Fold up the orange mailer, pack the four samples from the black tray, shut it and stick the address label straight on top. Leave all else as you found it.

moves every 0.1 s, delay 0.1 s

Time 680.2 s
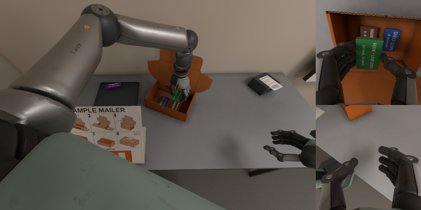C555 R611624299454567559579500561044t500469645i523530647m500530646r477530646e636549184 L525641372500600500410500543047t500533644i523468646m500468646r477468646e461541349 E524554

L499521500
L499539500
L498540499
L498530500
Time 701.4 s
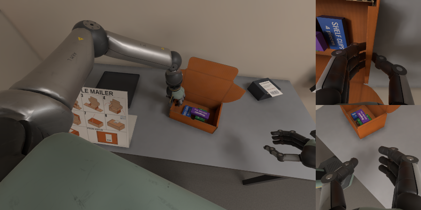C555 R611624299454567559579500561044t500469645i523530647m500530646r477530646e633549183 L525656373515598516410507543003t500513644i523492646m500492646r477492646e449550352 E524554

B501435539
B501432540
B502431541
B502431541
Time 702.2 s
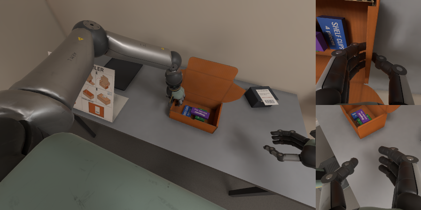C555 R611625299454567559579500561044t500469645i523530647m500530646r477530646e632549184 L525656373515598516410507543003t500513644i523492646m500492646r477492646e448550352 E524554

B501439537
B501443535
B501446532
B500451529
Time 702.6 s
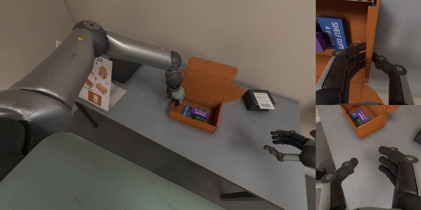C555 R610625299454567559579500561044t500469645i523530647m500530646r477530646e632549184 L525656373515598516410507543003t500513644i523492646m500492646r477492646e448550352 E524554

B500457526
B500461523
B500466520
B500473516
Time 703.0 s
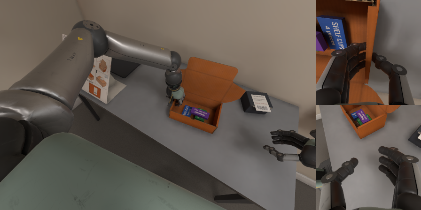C555 R610625299454567559579500561044t500469645i523530647m500530646r477530646e634549184 L525656373515598516410507543003t500513644i523492646m500492646r477492646e448550351 E524554

B500480512
B500487508
B500494504
hold
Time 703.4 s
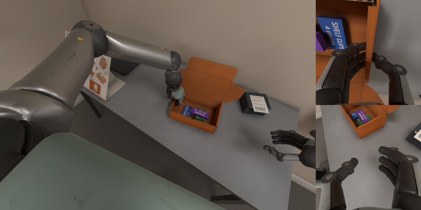C555 R610625299454567559579500561044t500469645i523530647m500530646r477530646e635549184 L524656373515598516410507543003t500513644i523492646m500492646r477492646e448550350 E524554

hold
hold
hold
L500500500t500475487m500516493r500514494
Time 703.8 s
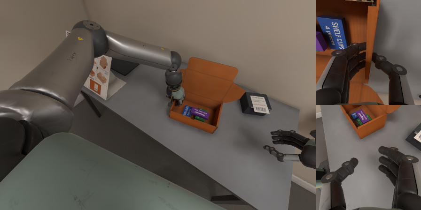C555 R611624299454567559579500561044t500469645i523530647m500530646r477530646e636549184 L525656373515598516410507543003t500513644i523492646m500492646r477492646e450550350 E524554

L499500501t500488495i500507497m500507497r500506498
L498500502t500501500i500499500m500500501r500500501
R498499501t500501500i500498500m500499500r500499500 L498499502m500499500r500499500
R499499509500499500500t500502500i500499500 L498486501i500499500
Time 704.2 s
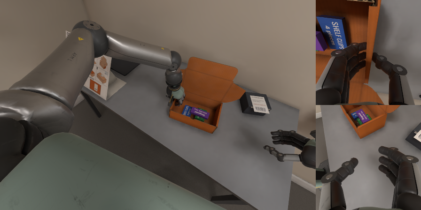C555 R611625299454567559579500561044t500469645i523529647m500530646r477530646e636549184 L525656374515598516410507543006t500514644i523491646m500491647r477491647e450550350 E524554

R500500517501498501500t500509498i500496499m500496499r500496499 L499472500t500500499m500499499r500499499
R500500521501497501500t500501500i500499500m500498500r500499500 L499464500t500501499i500498499m500498499r500499499
R500500520501498500500t500505499i500496500m500497500r500497500 L497466499499499499500i500499499m500499499
R500499520501498501500t500497501i500501501m500500501r500500501 L491475500493492497500t500504500i500496500m500496500r500496499
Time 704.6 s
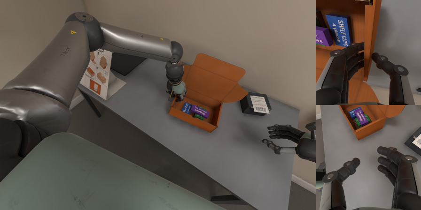C555 R611625307452565558577500564037t500473644i523527646m500527646r477528646e638552192 L525643374515598516410507542009t500516644i523489645m500489646r477489646e446544350 E524554

R500500520501498501500 L484487501487484494500t500509501i500490501m500490501r500490501
R500500521501498500500t500497501i500502500 L481494502484480493500t500512501i500487501m500487501r500487501e476505499
R499500521501498500500 L481495502484480493500t500513501i500487501m500487500r500487501e476505499
R500499521501498501500 L481494502484480492500t500508501e475507496
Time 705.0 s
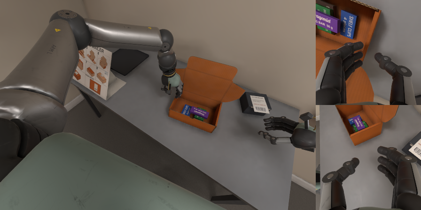C555 R612625315449564557575500566039t500471645i523528647m500528647r477528647e640554199 L519639374521598502404521517028t500524644i523479646m500479647r477479646e439544349 E524554

R500500520501498501500 L481495501484479492500i500495500
R500500520501497501500 L481495502484479493500t500501500
R500500520501497501500 L482494503484480493500
R501500521501498500500 L484494504484480492500
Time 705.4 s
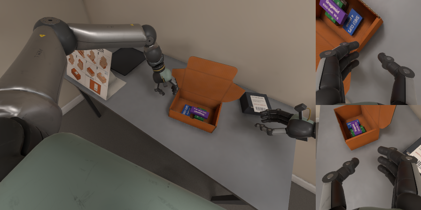C555 R612625325445562556572501569040t500471645i523528647m500528647r477528647e641557209 L512637375533593488407531481040t500530645i523472647m500472646r477472647e427548348 E524554

R501500521501498500500 L486495506484480492500
R501500520501498501500 L488495507484480492500
R500501520502498501500 L489495509483479492500
R500500520502498501500e498502526 L491495513484479492500
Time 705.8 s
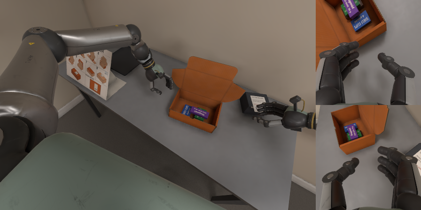C555 R613626334443561555570501572040t500471645i523528647m500528647r477528647e641560219 L507635377549585479422531446040t500530645i523472647m500472646r477472647e418552344 E524554

R501500520501498501500 L493494517484480492500
R501500521501498500500 L497493521484480492500
R501501520501498500500 L500493525484479492500
R501500520501498501500 L503493527484480493500
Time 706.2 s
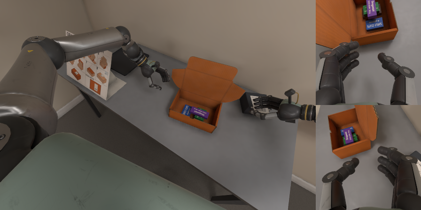C555 R613627343440559554567500574040t500471645i523528647m500528647r477528647e640561229 L505632386565573477447522418040t500530645i523472647m500472646r477472647e414558342 E524554

R500500520501498501500 L504493528484480493500
R500500519501498501500 L506493527486481493500
R501500517501498500500 L505494524487482493500
R500500510 L503496515492488495500
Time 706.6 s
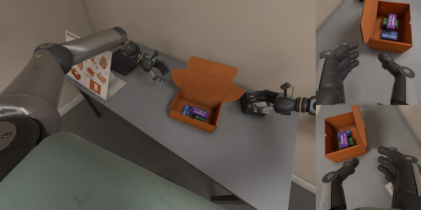C555 R614627352437558553564500576040t500471645i523528647m500528647r477528647e637562239 L508630398578561483475505403040t500530645i523472647m500472646r477472647e418563343 E524554

R499499504 L501497506496494498500
R500499500500500500500 L500497501
hold
hold
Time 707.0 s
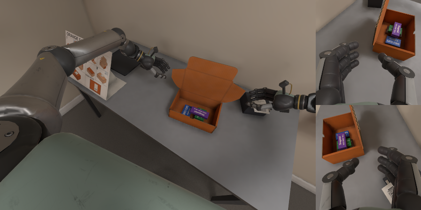C555 R614627354437558552564500577040t500471645i523528647m500528647r477528647e635562244 L509629402581557486483500401040t500530645i523472647m500472646r477472647e419565343 E524554

R499499499
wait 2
L500499498
R500499498 L501498498
hold
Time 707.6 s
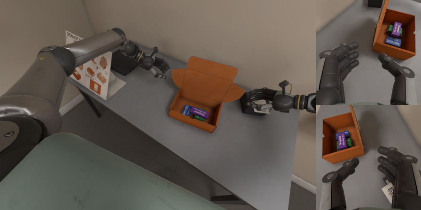C555 R614627354437558552564500577040t500471645i523528647m500528647r477528647e635562243 L509629402581558486483500401040t500530645i523472647m500472646r477472647e419565343 E524554

hold
hold
R493498502t500503500i500497500m500496500r500496500 L505499496t500497500i500504500m500503500r500504500
R487498505t500507500i500493500m500493500r500492500 L510498493t500493500i500507500m500507500r500507500
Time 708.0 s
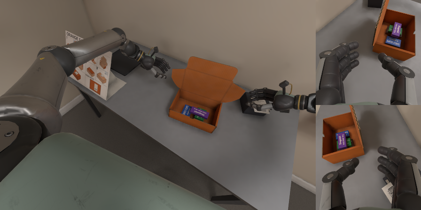C555 R614627354437558552564500577039t500471645i523528647m500528647r477528647e635562243 L509629402581558486483500401040t500530645i523472647m500472646r477472647e419565343 E524554

R484498506t500510500i500490500m500490500r500490500 L513498492t500490500i500510500m500510500r500510500e504500502
R485498506t500510500i500490500m500495500r500494500 L513498492i500507500m500507500r500503500e504500502
R485498506t500505500i500495500m500495500r500494500 L513498493500501500500t500492498i500505499m500504499r500505499e508501501
R485498506i500499500m500498500r500499500 L513499492t500499500i500501500m500501500r500502500e508502502
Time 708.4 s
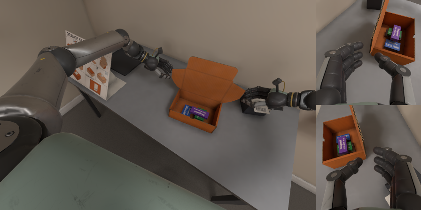C555 R608627357437558552564500577022t500480645i523518647m500519647r477519647e635563245 L515628399581558486483500402022t500521645i523481647m500481646r477480647e419566343 E524554

R485498506t500507498i500496499m500495499r500495499 L513498493t500498500i500503500m500503500r500505500
R485497506500501500500t500501500i500499500m500498500r500498500 L513498492t500496499i500503500m500502500r500502500
R485497505t500503499i500498499m500498499r500497499e497500506 L513498492500501499500t500483493i500509497m500509497r500508497
R486498505t500510496i500495498m500494498r500494498e496499506 L511498493t500499501i500501500m500502500r500501500
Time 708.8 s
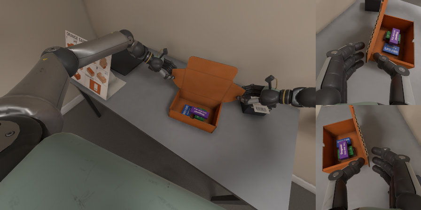C555 R600626360438558553565500576015t500484644i523515646m500516646r477515647e634563247 L522628395580557485481500402012t500514643i523486646m500485646r477485646e421567343 E524554

Rt500501500i500499500m500499500r500499500 L507498496t500498500i500502500m500502500r500502500
R497499500t500505499i500498500m500497500r500497500 Lt500491496i500506498m500505498r500507498
Rt500495502i500502501m500502501r500503501 Lt500504502i500498501m500499501r500499501
Rt500497502i500501501m500500501r500500501 Lt500504502i500499501r500499501
